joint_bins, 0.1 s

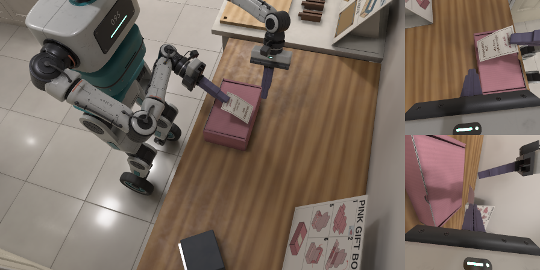R joints 58 4 -96 105 -11 -115 2, 498 -1 171, 92 -22 -34, 35 2 94, 0. L joints 78 20 -73 53 94 -79 -57, 617 80 148, 3 -42 -91, -100 -7 0, 0. Torso joints 384. Base. Camera 779 -613 1133, -27 41 -87, 92 39 -10

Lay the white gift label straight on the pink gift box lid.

125 123 128 122 127 129 128 0 128 128 128 127 128 128 128 0 128 128 128 128
